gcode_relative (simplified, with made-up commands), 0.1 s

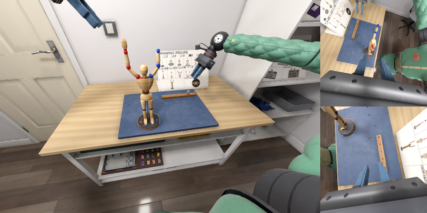R 690 -409 193, 4 50 -87, 100 -8 0, 27. L 584 36 466, -11 -56 -82, -99 13 5, 35. Camera 141 -27 487, 73 -22 -65, -29 -96 0

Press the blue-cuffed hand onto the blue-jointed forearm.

T1 G91 G1 X8.6 Y-8.5 Z-19.1 A1.3 B0.1 C-0.7 S27.5
T2 G91 G1 X0.0 Y0.1 Z0.0
